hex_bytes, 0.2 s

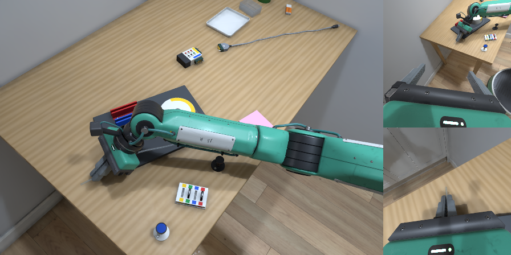R -186 685 315, -61 72 -33, -49 -1 87, 3. L -245 426 -51, -9 63 77, 91 36 -19, 110. Camera 705, 6 82 57, 100 -8 0

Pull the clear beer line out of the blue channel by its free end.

800800800800800800AB4800800800800800800000
